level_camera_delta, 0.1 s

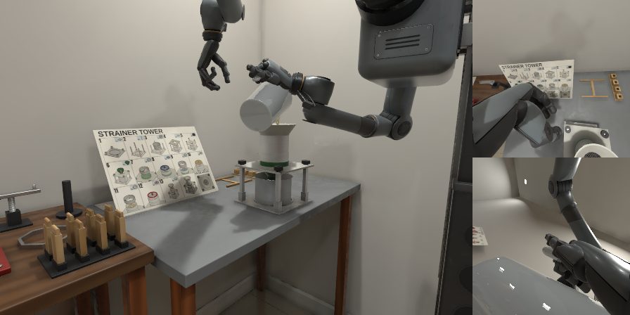R 27 -95 831, -91 32 28, -40 -85 -33, 0, tips 68 96 78, 25 45 62, 6 43 53, -14 42 48. L -52 -112 970, 54 84 10, 83 -51 -21, 26, tips 17 -25 123, 25 -67 125, 6 -68 124, -13 -40 66. Base. Camera 312, 0 15 99, 100 0 0

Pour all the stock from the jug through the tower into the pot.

R501498501499501500500t499500501i500501497m500504499r500503499 L500500500500500500501t500500500i500499500m500500500r500500500 B500500500
